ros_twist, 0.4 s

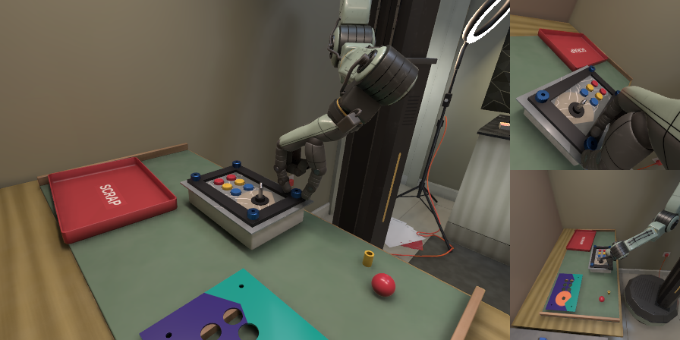R 376 386 894, 0 0 -100, 59 -81 0, 12, tips 20 34 148, 21 79 150, 8 52 90, -13 49 79. Base. Camera 608 860 1166, -26 -87 -41, -96 27 3

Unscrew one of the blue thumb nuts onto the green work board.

twist: {linear: {x: 0.000, y: -0.002, z: -0.002}, angular: {x: 0.00, y: 0.00, z: 0.29}}
gripper: {position: 0.006}
thumb: {thumb_x: 0.000, thumb_y: 0.002, thumb_z: 0.003}
index: {index_x: 0.000, index_y: -0.013, index_z: 0.000}
middle: {middle_x: 0.000, middle_y: 0.000, middle_z: 0.000}
ring: {ring_x: 0.000, ring_y: 0.000, ring_z: 0.000}
cmd_vel: {linear: {x: 0.000, y: 0.000}, angular: {z: 0.000}}
